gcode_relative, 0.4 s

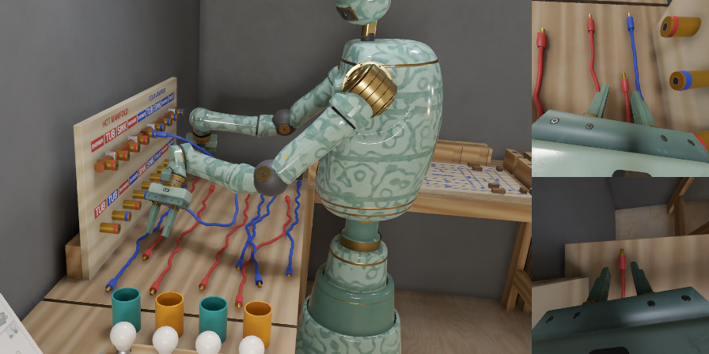R 588 -384 873, 12 -49 -87, -98 -19 -3, 36. L 556 256 868, 15 57 -81, 96 -28 -1, 39. Base. Camera 167 1486 1460, 9 -94 -32, -99 -11 6

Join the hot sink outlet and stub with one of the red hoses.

T2 G91 G1 X8.1 Y-1.2 Z-0.3 A-0.2 B-0.1 C1.5 S39.3
